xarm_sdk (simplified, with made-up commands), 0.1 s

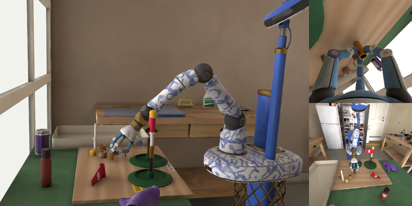R 687 -93 62, 63 -9 -77, 76 -11 64, 16, tips 0 -15 144, 16 7 145, -15 7 146. Base. Camera 1050 1288 521, -37 -92 -15, -93 37 4
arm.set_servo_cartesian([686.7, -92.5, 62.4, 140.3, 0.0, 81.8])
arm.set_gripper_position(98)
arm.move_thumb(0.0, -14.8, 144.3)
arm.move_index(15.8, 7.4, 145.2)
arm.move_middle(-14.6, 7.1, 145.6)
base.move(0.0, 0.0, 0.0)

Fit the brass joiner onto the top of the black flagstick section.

arm.set_servo_cartesian([680.1, -90.6, 78.9, 140.6, 0.2, 82.6])
arm.set_gripper_position(7)
arm.move_thumb(0.0, -4.4, 139.3)
arm.move_index(-4.6, -0.5, 134.2)
arm.move_middle(5.8, -1.3, 134.1)
